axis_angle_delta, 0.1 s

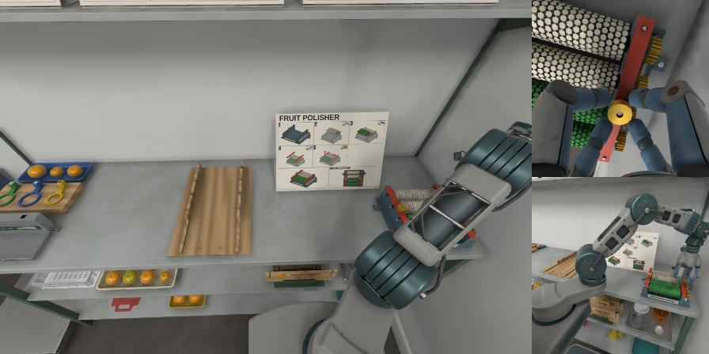R 442 -503 97, 1 -1 -100, -52 -86 0, 37, tips 0 -28 156, 27 0 156, 0 27 157, -27 0 156. Base. Camera 20 159 718, 68 -4 -73, -5 -100 0

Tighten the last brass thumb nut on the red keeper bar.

position: 0.0 0.0 -0.1; rotation: 0.00 0.01 1.00 28.0; gripper: 4.4; thumb: 0.0 -0.3 0.0; index: 0.4 0.0 0.0; middle: 0.0 0.5 0.0; ring: -0.5 0.0 0.1
base: 0.0 0.0 0.0
